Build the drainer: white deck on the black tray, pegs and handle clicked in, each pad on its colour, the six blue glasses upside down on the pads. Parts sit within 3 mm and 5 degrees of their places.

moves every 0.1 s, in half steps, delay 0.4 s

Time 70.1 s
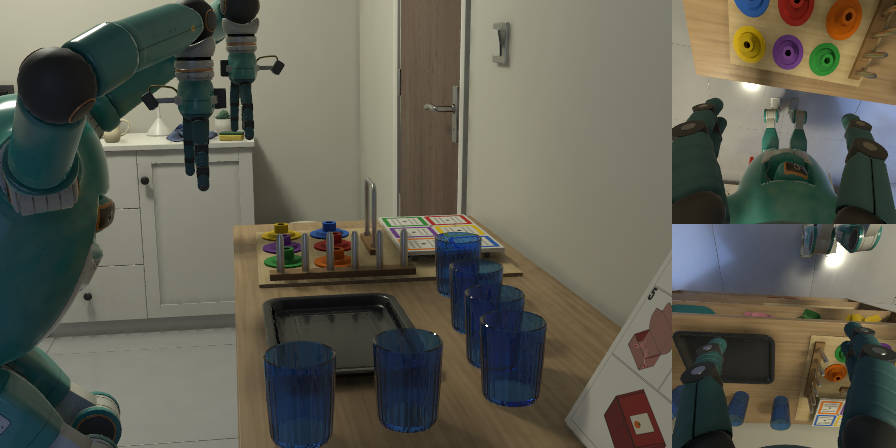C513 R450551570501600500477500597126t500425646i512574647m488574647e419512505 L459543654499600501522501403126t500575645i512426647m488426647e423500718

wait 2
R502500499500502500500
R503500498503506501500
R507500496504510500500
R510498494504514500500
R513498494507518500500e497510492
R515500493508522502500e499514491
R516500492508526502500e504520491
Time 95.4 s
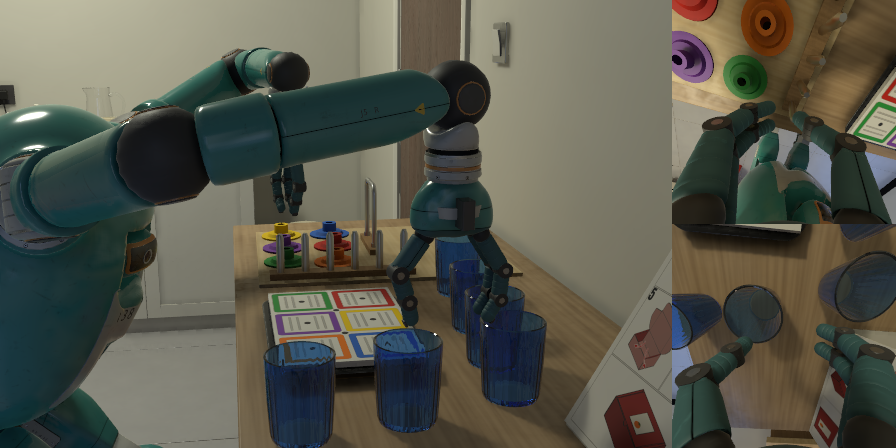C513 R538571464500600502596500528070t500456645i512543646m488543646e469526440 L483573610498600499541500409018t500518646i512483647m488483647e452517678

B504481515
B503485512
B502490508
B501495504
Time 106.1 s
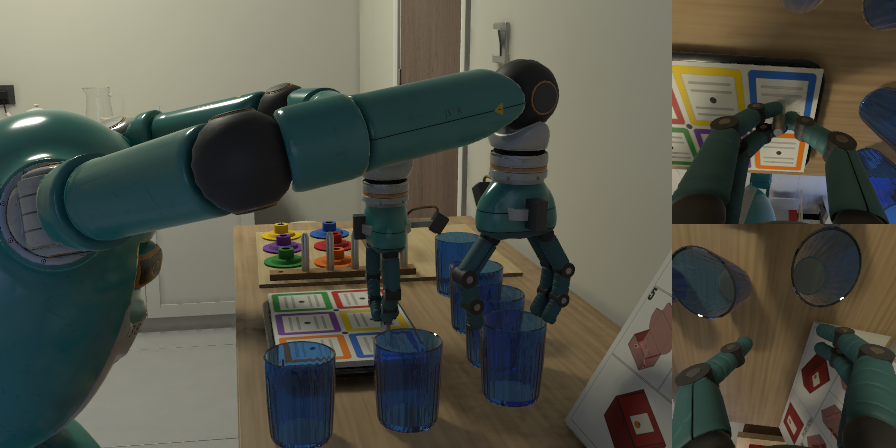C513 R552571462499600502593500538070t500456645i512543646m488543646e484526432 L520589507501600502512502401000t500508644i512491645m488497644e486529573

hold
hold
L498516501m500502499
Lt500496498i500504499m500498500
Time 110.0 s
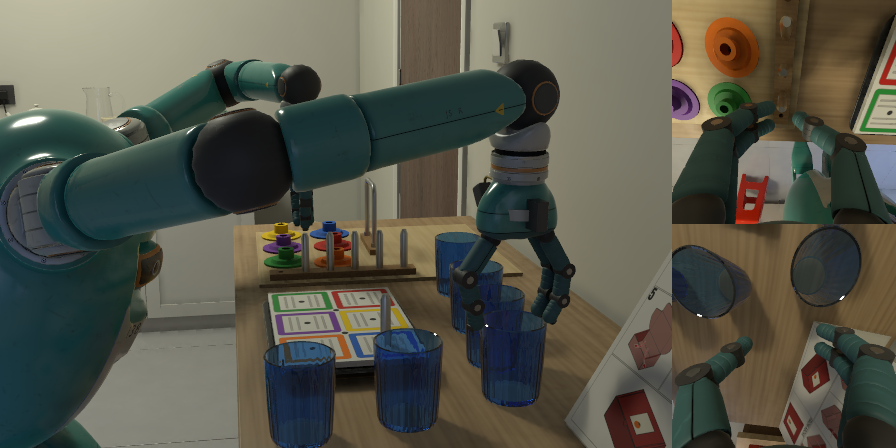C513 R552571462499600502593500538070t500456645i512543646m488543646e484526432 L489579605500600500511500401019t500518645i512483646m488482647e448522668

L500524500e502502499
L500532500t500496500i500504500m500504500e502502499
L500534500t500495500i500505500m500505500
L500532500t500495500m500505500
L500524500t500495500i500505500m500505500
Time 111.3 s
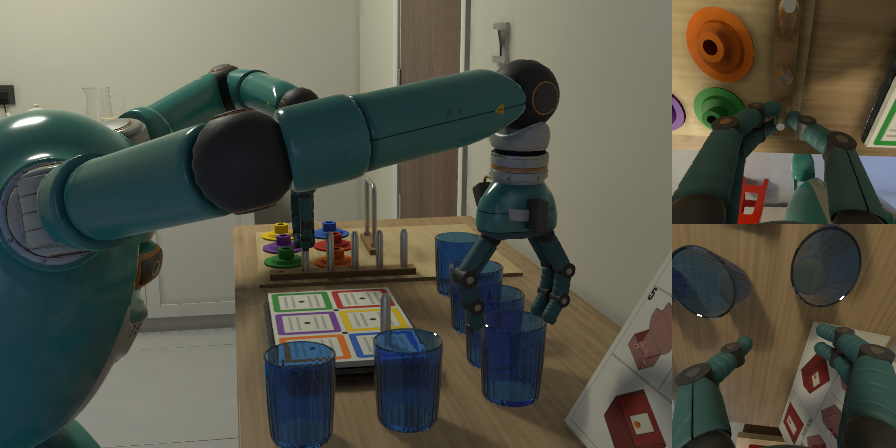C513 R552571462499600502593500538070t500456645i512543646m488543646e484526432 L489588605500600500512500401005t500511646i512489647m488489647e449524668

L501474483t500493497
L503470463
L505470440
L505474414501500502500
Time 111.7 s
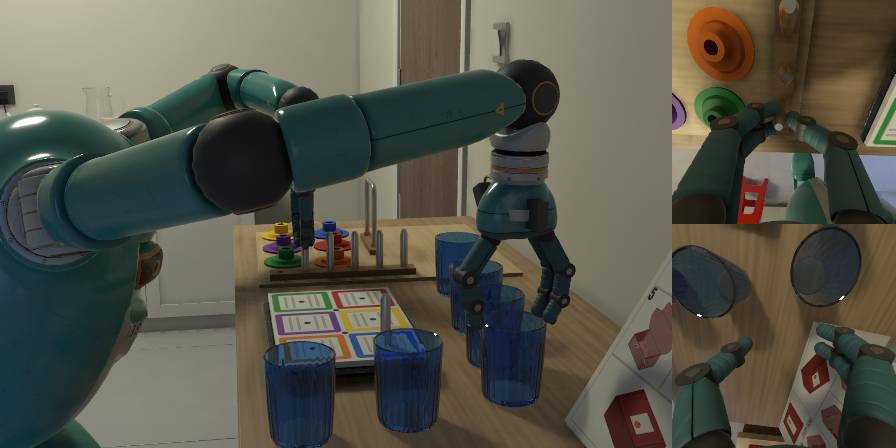C513 R552571462499600502593500538070t500456645i512543646m488543646e484526432 L489587605500600500512500401002t500510645i512490646m488491646e449523668

L506480397e576474426
L506484390e575472413
L507486387e571478406
L507490387500500500500e565484400
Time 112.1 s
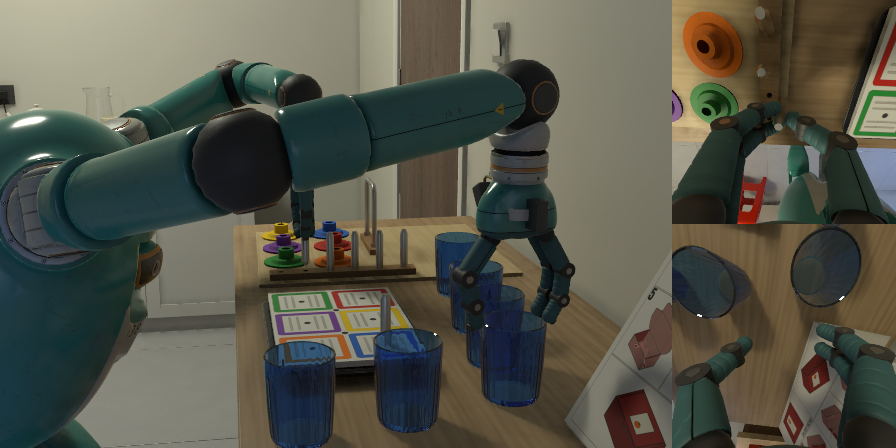C513 R552571462499600502593500538070t500456645i512543646m488543646e484526432 L490581595500600500512500401002t500510645i512490646m488491646e459520660

L507494387e557488395
L507498387502500499500e549490394
L507498387e539490390
L507502387500500500500
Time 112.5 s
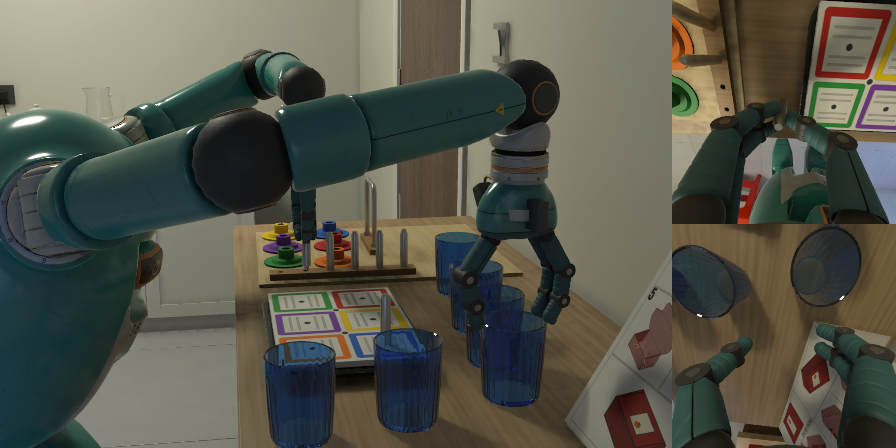C513 R552571462499600502593500538070t500456645i512543646m488543646e484526432 L491578574500600501512501401002t500510645i512490646m488491646e471516646

L508504389
L508508389500500500500
L508512389
L506514390500500500500
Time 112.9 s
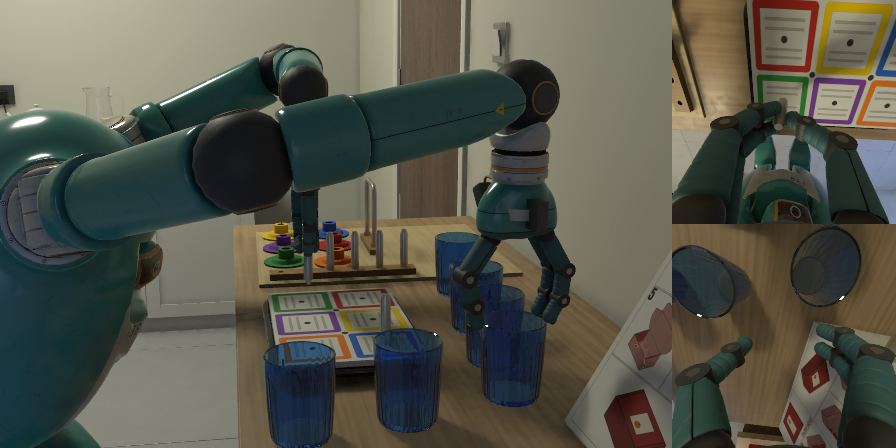C513 R552571462499600502593500538070t500456645i512543646m488543646e484526432 L493577547500600503512503401002t500510645i512490646m488491646e484514617

L506514397500500500500
L505514414502500499500
L503512434i500507497
L503508460
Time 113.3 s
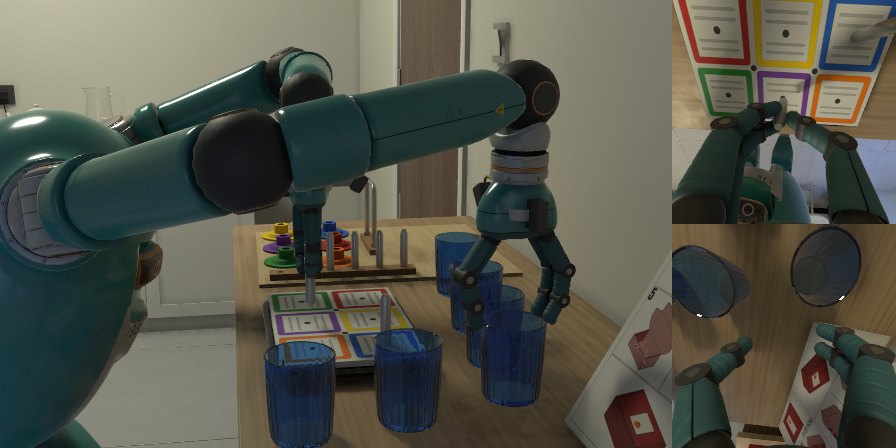C513 R552571462499600502593500538070t500456645i512543646m488543646e484526432 L495579523499600504512504401002t500510645i512490646m488491646e486517592

L502504480
Lt500495498i500506498m500504499
Lt500496499i500505498m500503499
hold
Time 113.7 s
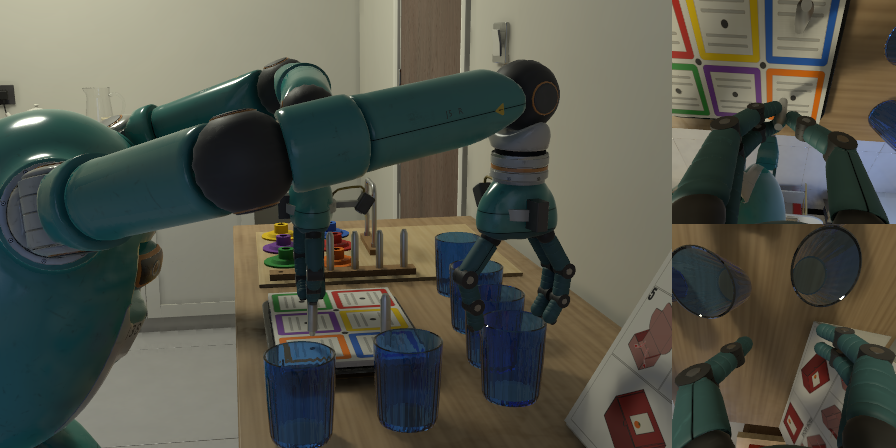C513 R552571462499600502593500538070t500456645i512543646m488543646e484526432 L496582506499600505512505401002t500510645i512490646m488491646e484520576

hold
Lt500495498
hold
hold
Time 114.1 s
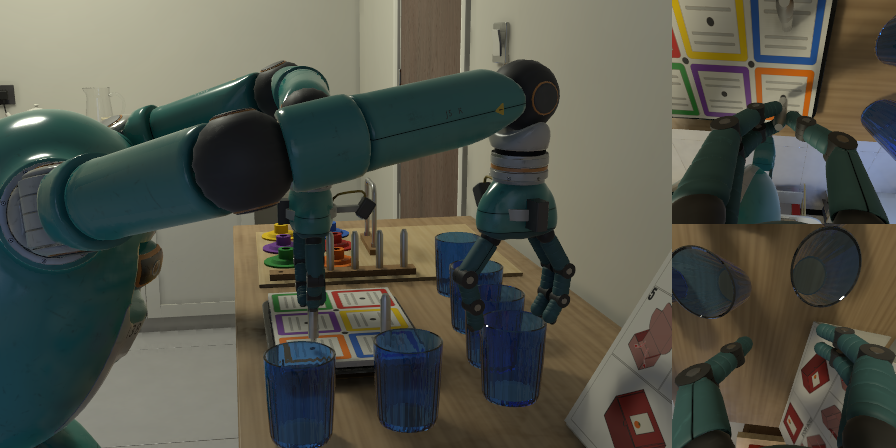C513 R552571462499600502593500538070t500456645i512543646m488543646e484526432 L496582504500600505512505401003t500510645i512490646m488491646e484520576

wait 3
L500502500498498501500
L500504500
L501506502498500501500
L501508502e500498504
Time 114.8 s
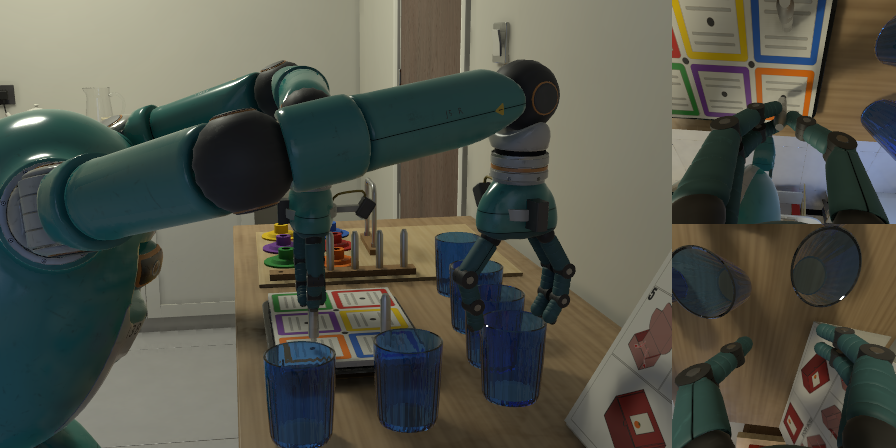C513 R552571462499600502593500538070t500456645i512543646m488543646e484526432 L496582504500600505512505401003t500510645i512490646m488491646e484520576

L502510499498500501500
L499510498
L500512500
L500510500
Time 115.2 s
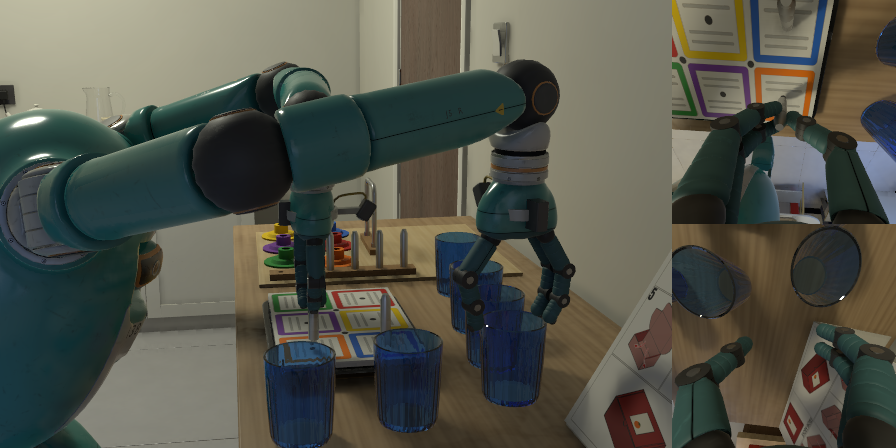C513 R552571462499600502593500538070t500456645i512543646m488543646e484526432 L496584505499600504512504401003t500510645i512490646m488491646e485520577

Lt500494498
Lt500494497i500505498m500504498
L500506500t500493497i500506498
hold
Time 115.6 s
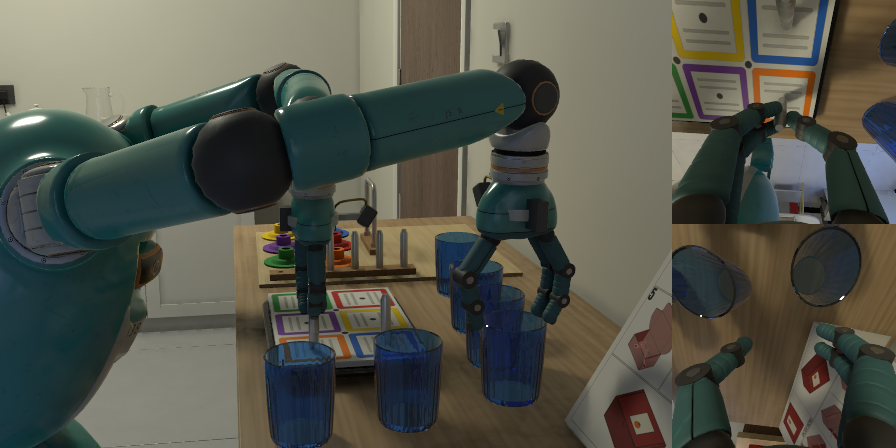C513 R552571462499600502593500538070t500456645i512543646m488543646e484526432 L496585505499600503512503401002t500510645i512490646m488491646e485521577

hold
L500514500t500492497m500505498
L500522500t500491496i500507498m500506498
L497522499
L496520500m500506498
L498520501
L504514502
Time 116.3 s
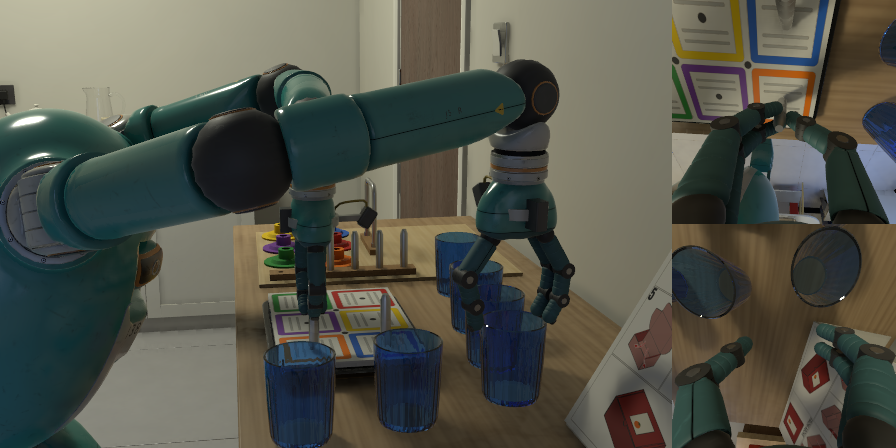C513 R552571462499600502593500538070t500456645i512543646m488543646e484526432 L496586504499600503512503401001t500509645i512491646m488491645e485522577

L506514501
L506514501
L498514501
L496514500
